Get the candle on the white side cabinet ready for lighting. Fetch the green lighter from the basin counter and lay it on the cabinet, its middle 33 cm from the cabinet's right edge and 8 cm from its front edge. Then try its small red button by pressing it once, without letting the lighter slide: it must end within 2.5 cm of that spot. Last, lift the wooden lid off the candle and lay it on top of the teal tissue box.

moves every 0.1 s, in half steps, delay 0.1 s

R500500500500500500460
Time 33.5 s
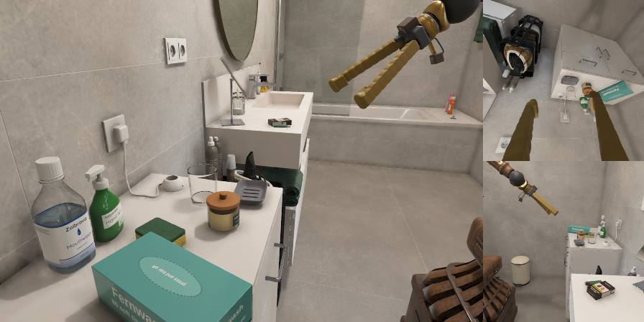C521 R562532452425566497512510401140

R498502509500500500460
R495504522500500500460
R493510543503498495500
R490516565506498490500
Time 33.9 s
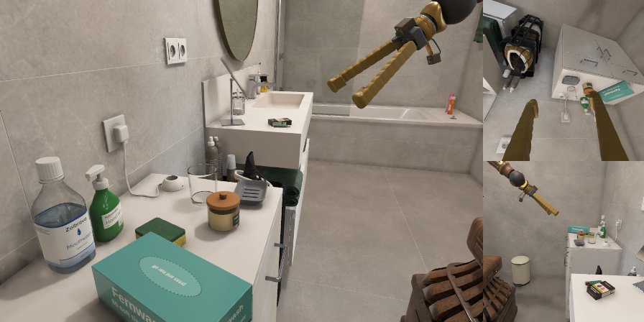C521 R562532456426567497513510401140

R487520576511496487460
R486520580516494481500
R486522580519494478500
R489522582523492479500
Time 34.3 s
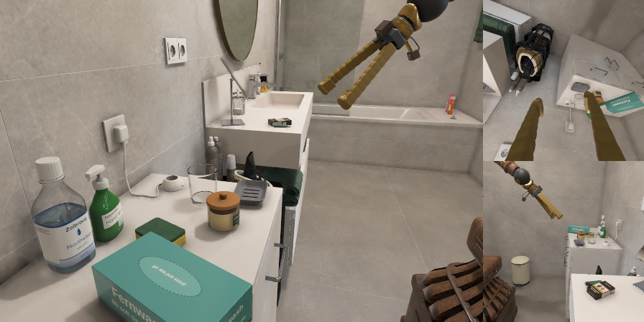C521 R559536472434575499519516403109

R489522582527488478500
R489520582527484476500
R488518580527484478500
R488520578527484478500
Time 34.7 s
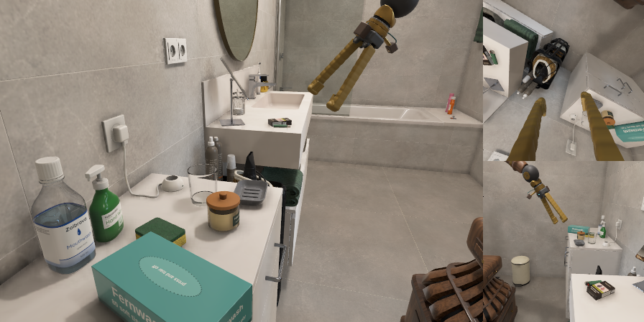C521 R557541489446584507533528410098

R488518578527484478500
R489518582526480481500
R486522588525476485500
R484524595524474488500
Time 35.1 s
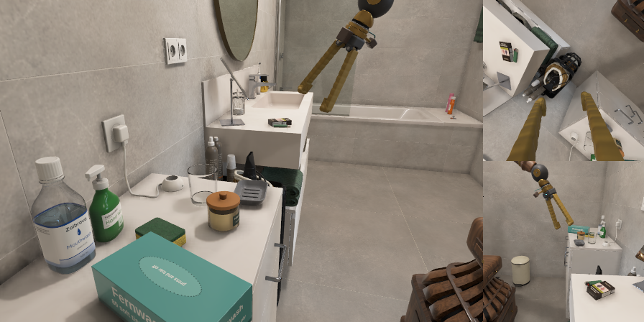C521 R554546509458589517553539425098

R483524600523472492500
R482524602523470492500
R482522604523470492500
R484524602523472492500
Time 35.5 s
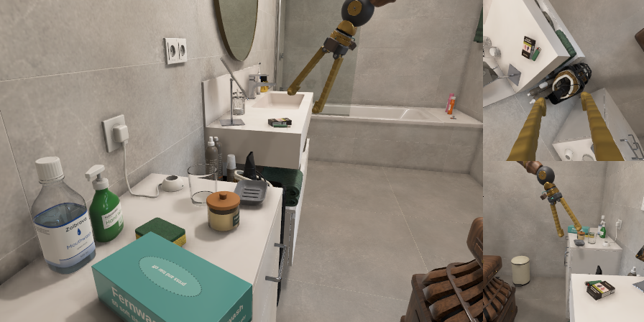C521 R550550529460589521569544442098

R483524600520472490500
R483524598517472485500
R483522593511472480500
R485522585504474476500
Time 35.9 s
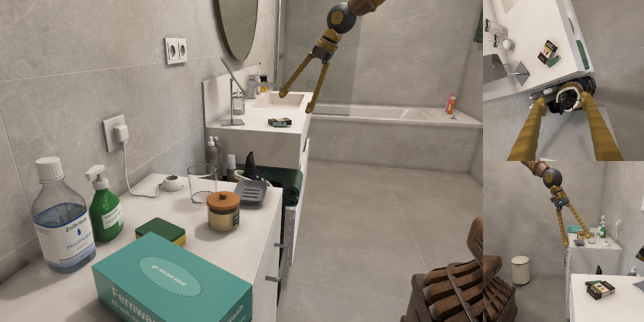C521 R547556550464590523583542465098

R488520580499474473500
R488522573497474474500
R490522571495476474500
R491524567493478473500
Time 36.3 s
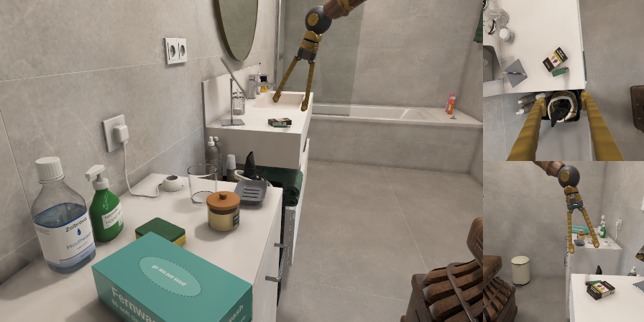C521 R544561569480597514596522484098

R491528567489478474500
R489536569486482477500
R489544569486486479500
R490554563492492486500
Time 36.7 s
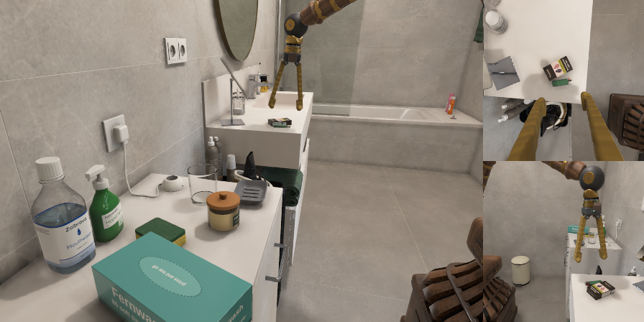C521 R542567582495600503600506496098

R491556550496496493500
R494546533
R498534517
R500516506
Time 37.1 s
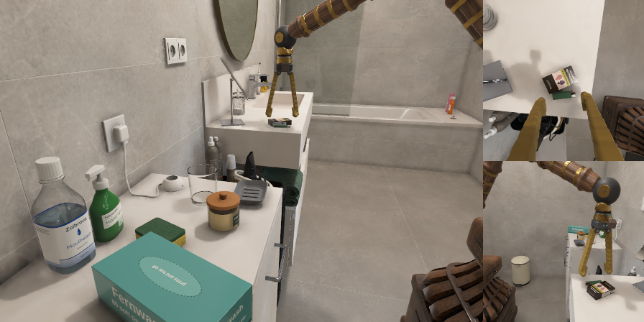C521 R541578591500600499600500499098

hold
hold
hold
hold
R502508491
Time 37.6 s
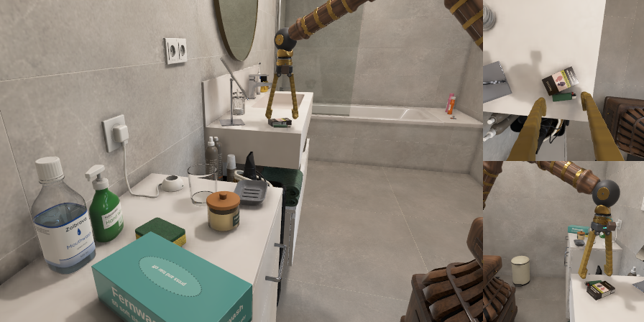C521 R541579592500600500600500498098

R504518482
R502532485
R502542493
R501540498
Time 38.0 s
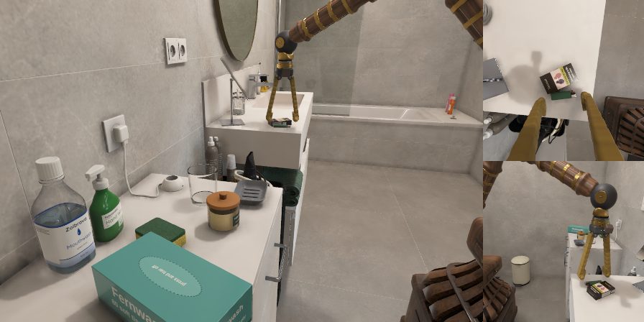C521 R541583589500600500600500498098

R500526500
R498512501
hold
hold
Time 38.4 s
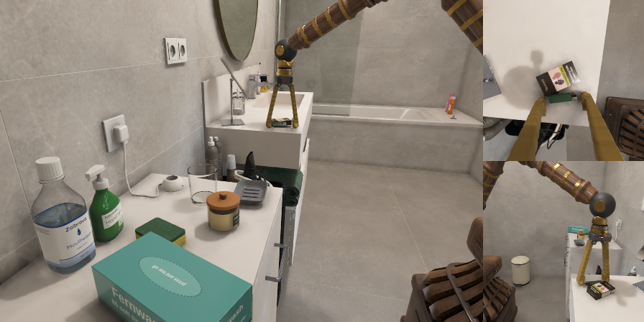C521 R541590589500600500600500498098

R502498499500500500460
R502498499500500500460
R500498500500500500460
hold
R500500500
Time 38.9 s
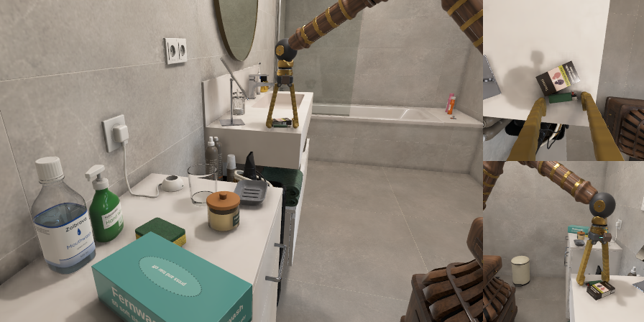C521 R541589589500600500600500498097

R500500500500500500460
R500500500500500500460
R500502500500500500460
R500502500500500500490
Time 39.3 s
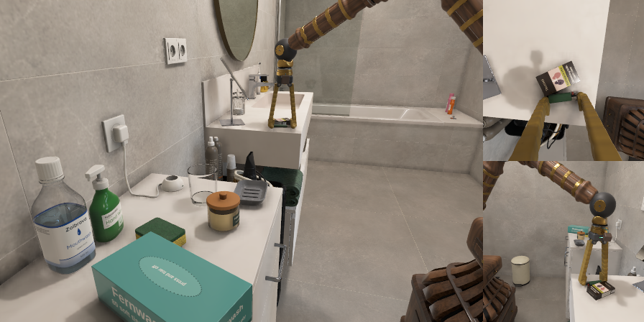C521 R541589589500600500600500498077

R500502500500500500490
R500494500500500500490
R500482500
R500466500
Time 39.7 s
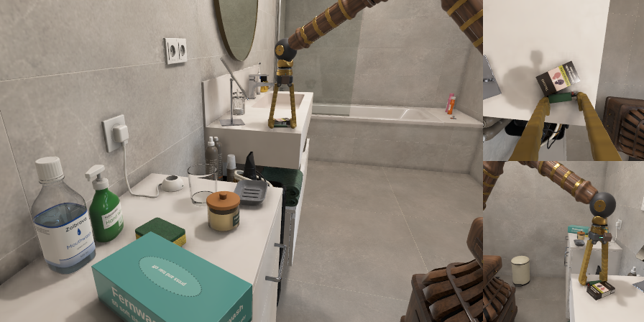C521 R541589589500600500600500498077

R500450500
R500448500
R500460500
R500478500
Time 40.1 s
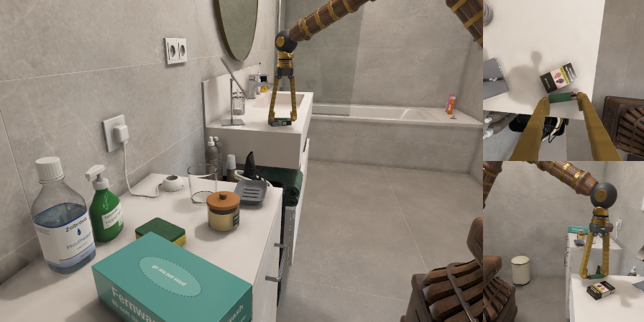C521 R541580589500600500600500498077

R500490500
hold
hold
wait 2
R497488490
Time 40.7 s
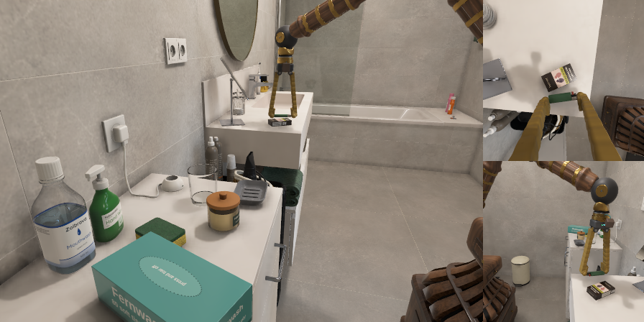C521 R541577589500600500600500498077

R494476479
R489462459502500501500
R484456440503500505500
R480454425507500513500
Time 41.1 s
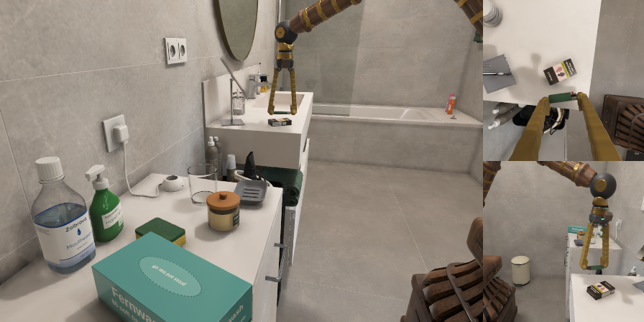C521 R539570581498600502600502498077

R477460413514500521500
R475468407518498528500
R475476405519496532500
R474484401517496533500
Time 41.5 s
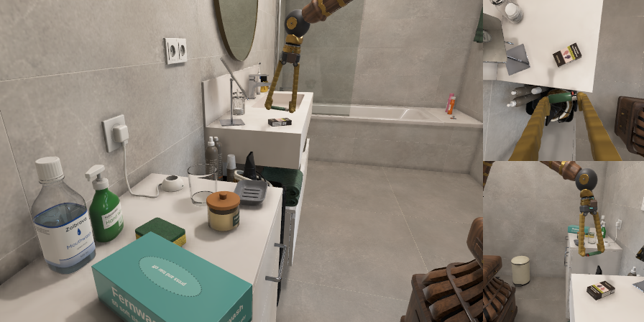C521 R534564564483598513599517500077

R472488394515496533500
R471494392510494528500
R471496392506494523500
R471500392500494515500
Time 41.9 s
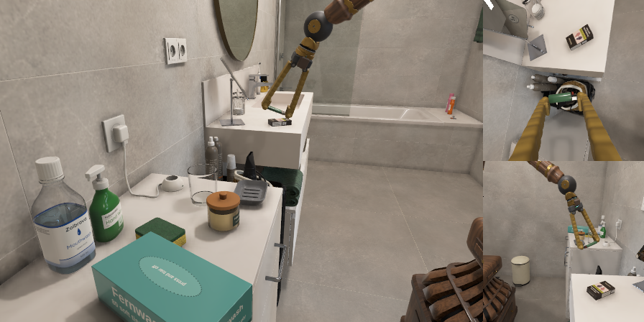C521 R528562541462590523592538506077

R473500389496494507500
R473500391492492502500
R473498391492492500500
R473500389492492500500
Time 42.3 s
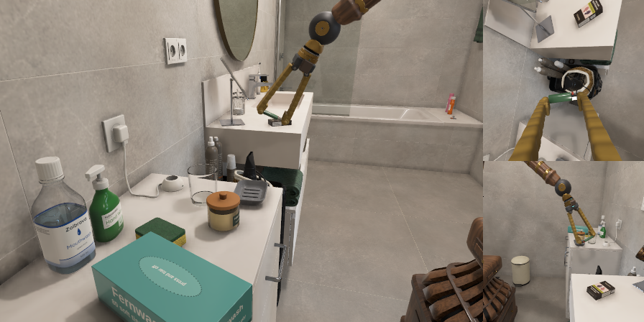C521 R522561518456588520590543510077

R471502390494492502500
R471500390494492502500
R473500389492492502500
R473500391492492502500
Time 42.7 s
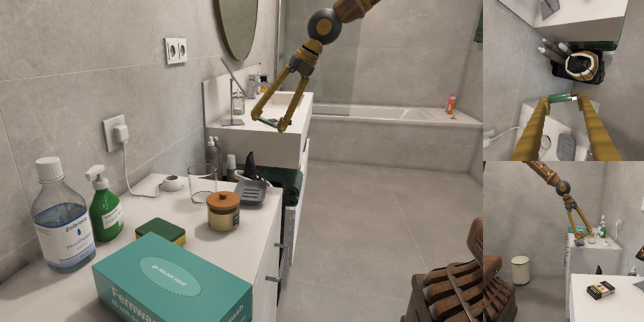C521 R516562494454588515589544513077

R471500392492492500500
R471500390492494500500
R473500389492494502500
R473500389494492502500
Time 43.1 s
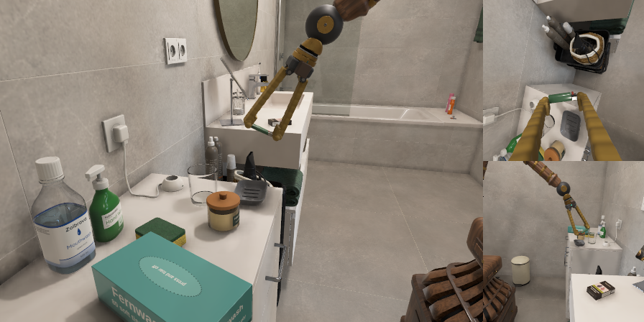C521 R510562470453588509588545515077

R473500389494492502500
R473500389492492500500
R473500391492492502500
R471498392492492502500
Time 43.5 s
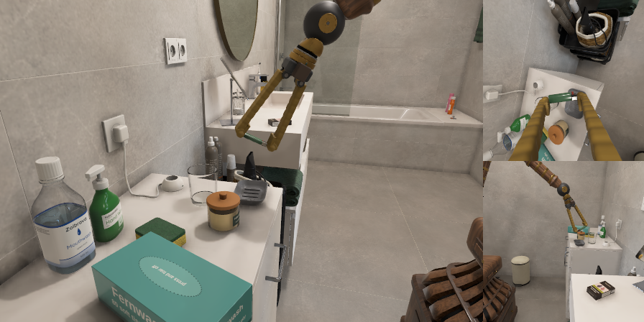C521 R504562446453588504587546517077

R471498392494492502500
R473500389494492500500
R473500389494494500500
R473498389494494500500
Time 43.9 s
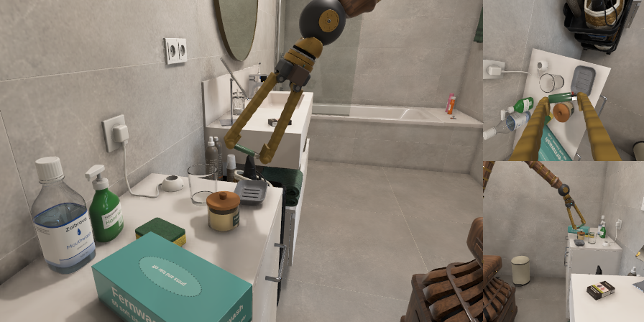C521 R498562423452588499586547520077

R473500391493492498500
R473500391494492487500
R476504393498494476500
R477510398500494469500
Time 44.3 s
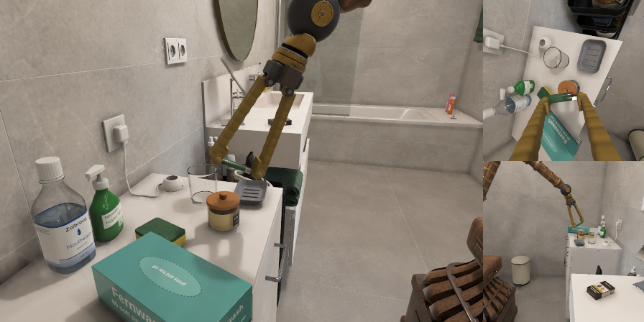C521 R492562399458591495588542523077

R479522406503496464500
R483540422504496462500
R488558439505498464500
R491578459504498468500
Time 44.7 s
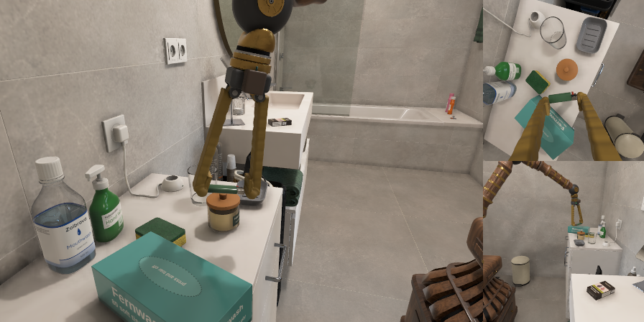C521 R488568380484599497595516526077

R495592474504498474500
R497598488502500485500
R499590496
R500572500500500500500
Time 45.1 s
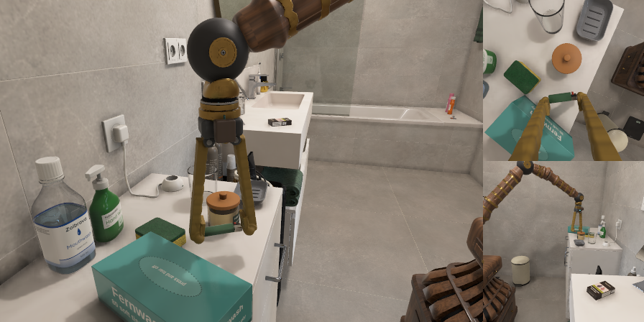C521 R487588375500600500596500527077

R500552500
R501534502
R502522501
R500512500
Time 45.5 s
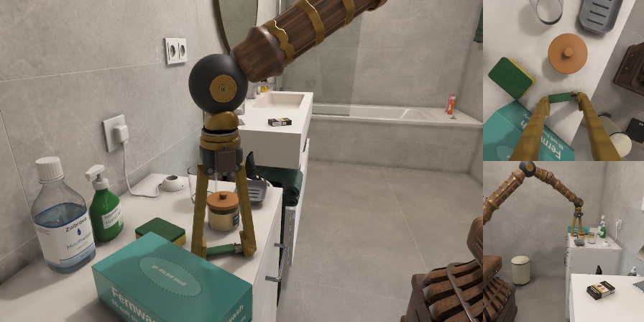C521 R487598375500600500596500527077

hold
hold
R500504500
R500502500500500500512
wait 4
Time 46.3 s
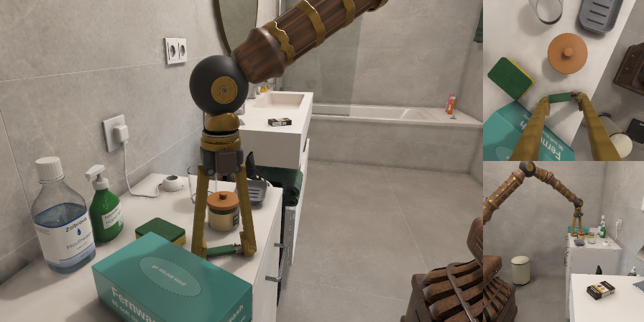C521 R487598375500600500596500527078

hold
hold
R498500501500496500500
R497498503500492500500
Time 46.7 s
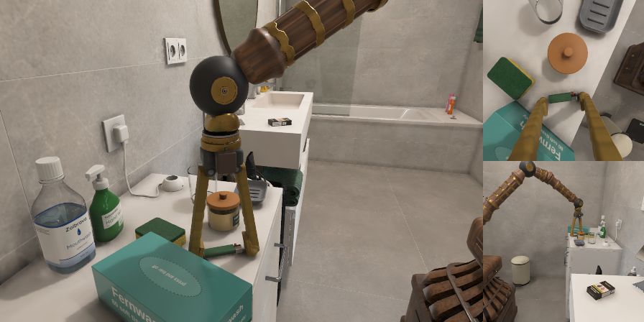C521 R487598375500600500596500528089

R494498508500484500500
R492496510500478500500
R493496512500474500500
R491498515500472500500
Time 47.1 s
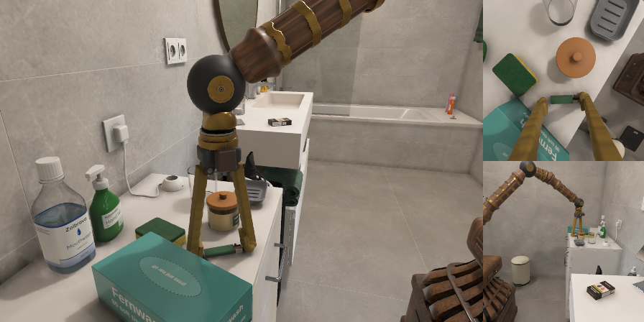C521 R485598377500600500591500542089

R491502513500474500500
R492502510500478500500
R496502507500484500500
R497500505500490500500
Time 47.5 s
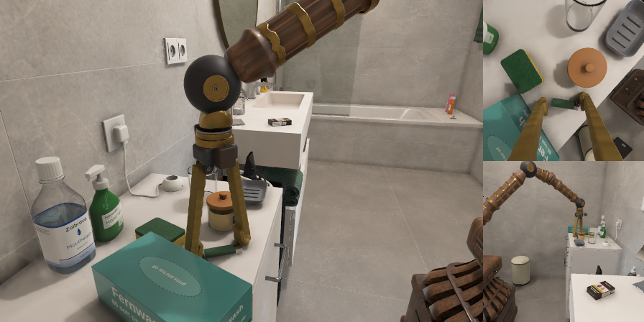C521 R484598380500600500583500555089

R499500502
hold
R500500500500500500472
hold
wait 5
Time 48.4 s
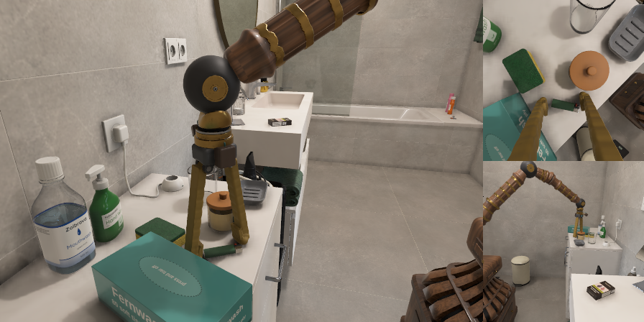C521 R483598380500600500581500558089

hold
hold
hold
hold
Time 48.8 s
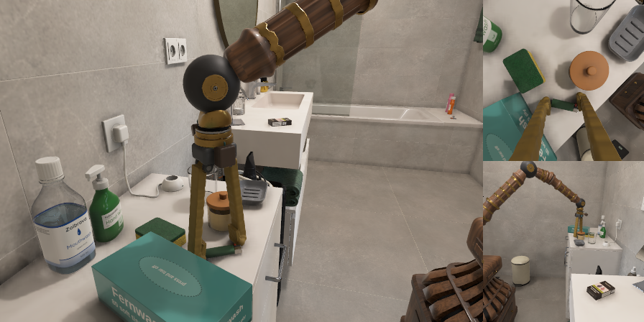C521 R483598380500600500581500558072

hold
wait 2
R500502500500500500520
hold
hold
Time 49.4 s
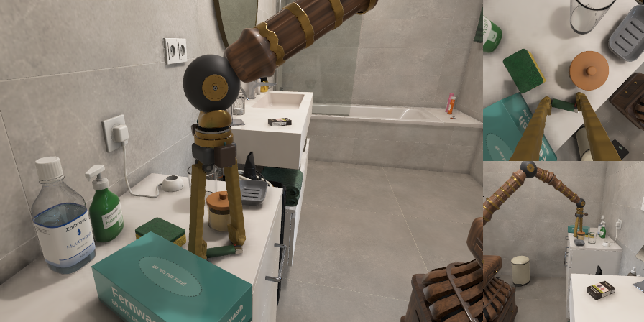C521 R483598380500600500581500558069

hold
hold
hold
hold
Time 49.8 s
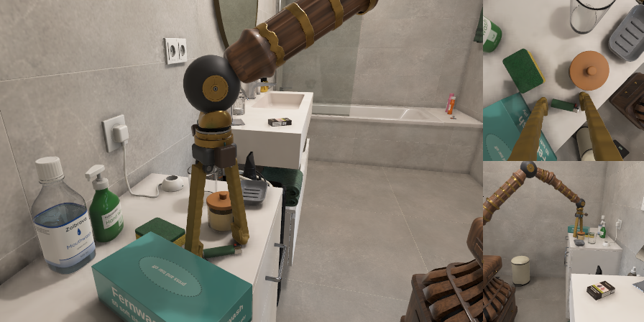C521 R483598380500600500581500558089

hold
R500492500
R500480500
R500458500501500502500
R500436500501496504500
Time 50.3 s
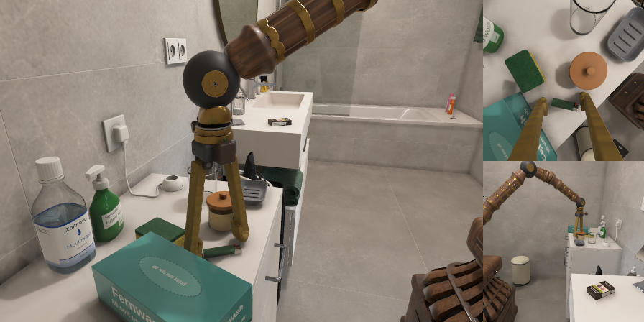C521 R483596380500600500581500558089

R500424500504490507460
R498422501506480515460
R499430504510474520460
R500438508510472522500
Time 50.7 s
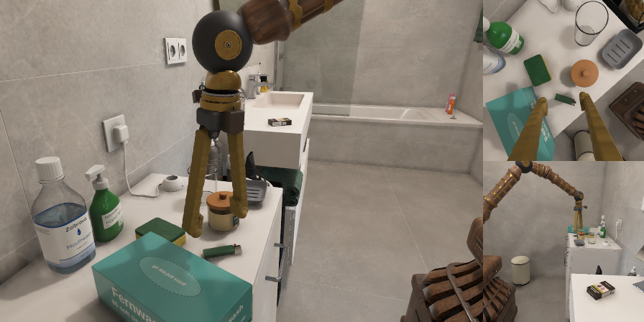C521 R483580380491600503575505566089

R502452514511472520500
R501458520513472519460
R501468527516474521463
R502476532516474521500
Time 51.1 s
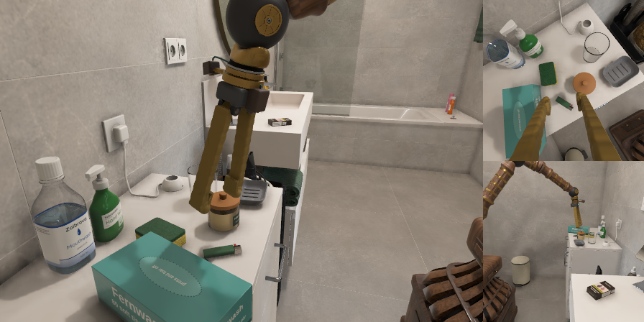C521 R483570384475597508558508581068

R503486541515474519500
R505492548517474518500
R506502554517476518500
R508508560517480516500
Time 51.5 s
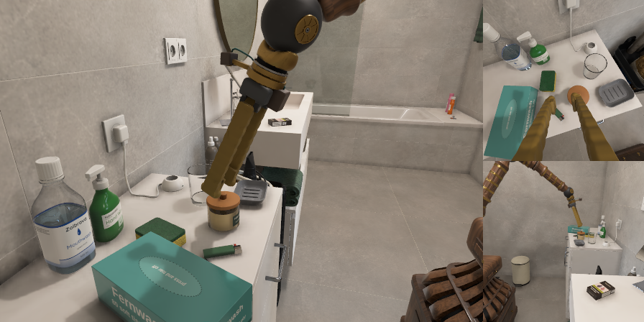C521 R484567393460591513540505592044

R507510558513486509500
R505506544507494504500
R503504526
R501502510
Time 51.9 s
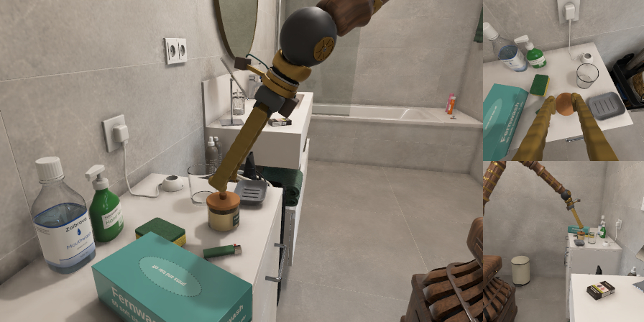C521 R485569404453587515531500595044

hold
R500500500500500500500
hold
hold
R497508503
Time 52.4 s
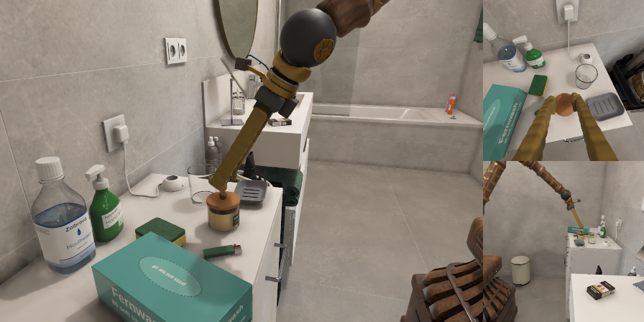C521 R485570404453587516531500595044

R491520504
R487532506
R488536503
R494530502
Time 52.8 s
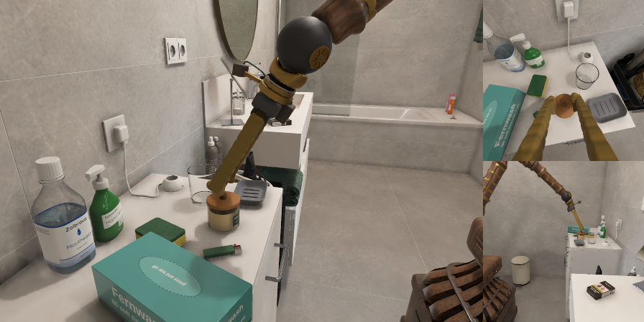C521 R484574405453587516532500595044

R498520501
R501510502
hold
R502500499
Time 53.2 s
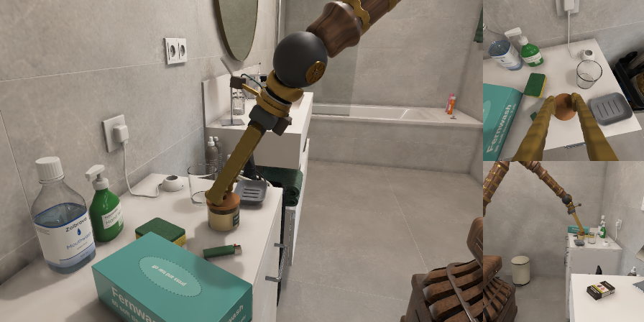C521 R483579405453587516532500595044

R502500499500500500460
R500500500500500500460
R500500500500500500460
hold
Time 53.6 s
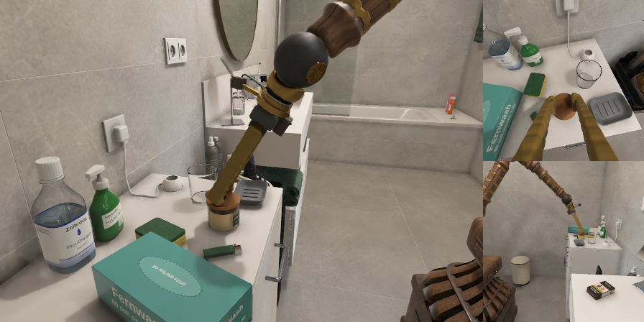C521 R483579405453587516532500595044

R500498500500500500461
hold
hold
hold
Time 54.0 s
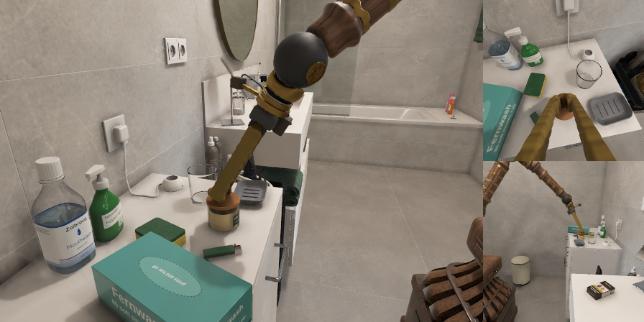C521 R483579405453587516532500595016

hold
hold
R500498500
R500490500
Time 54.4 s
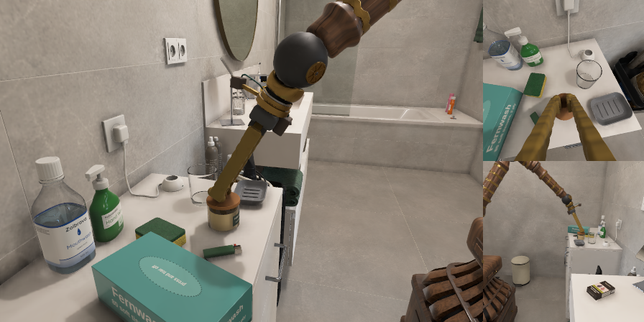C521 R483579405453587516532500595015

R500478500
R500466500
R500458500
R500462500
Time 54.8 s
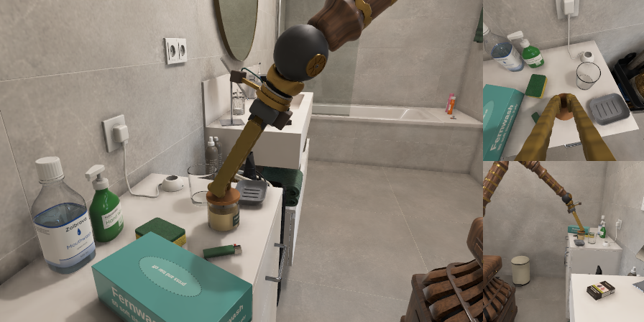C521 R483575405453587516532500595015

R500472500
R500486500
hold
hold
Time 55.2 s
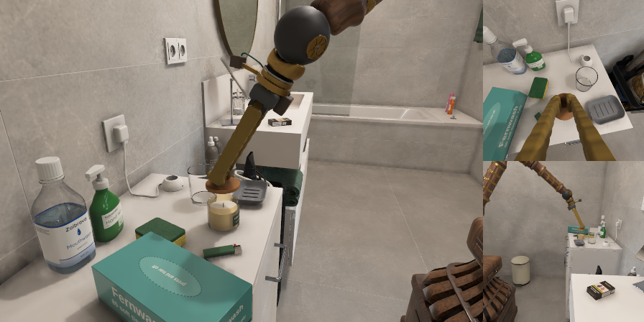C521 R483568405453587516532500595015

R497496488500498500500
R493490473500494500500
R488484454500490500500
R483482436500486500500
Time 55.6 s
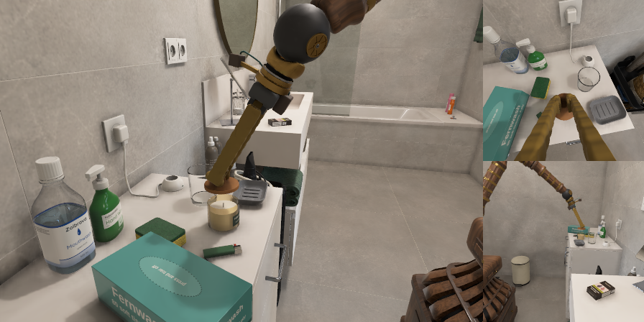C521 R482568403453587515530500595015

R478480417500482500500
R474484403498480501500
R473488398498480501500
R473494398499478502500
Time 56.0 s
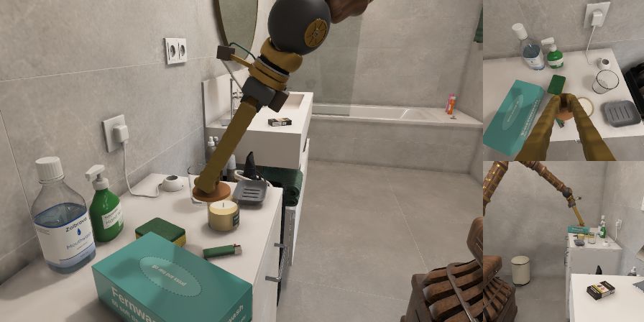C521 R477564386452587510518499598015

R474500395499478502500
R474500395498478501500
R472504396498478501500
R474508401498478501500
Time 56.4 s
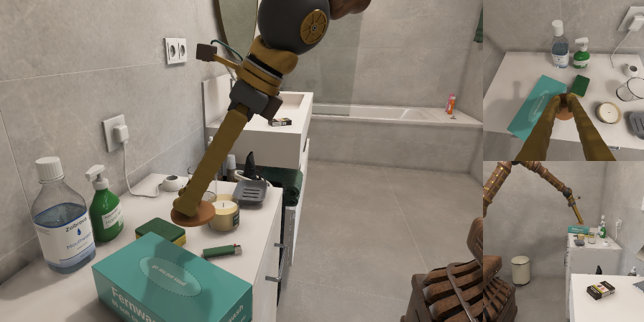C521 R471563363451587502503499600015

R477524415496482501500
R482542432496486501500
R489548459499490502500
R495544483
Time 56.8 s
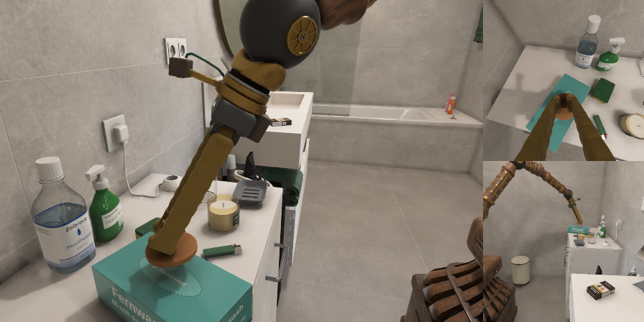C521 R466569345451587495490500600015

R499530496
R500522500
hold
hold
